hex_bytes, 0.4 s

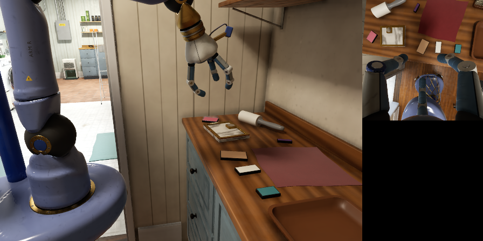R 94 144 695, 40 89 23, -17 32 -93, 69, tips 0 -43 147, 37 21 146, -37 21 147. Base. Camera 409, -1 34 94, 100 2 0

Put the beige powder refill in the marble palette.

7EA83AC1479A74D69E831800800800800800800800800800800800800
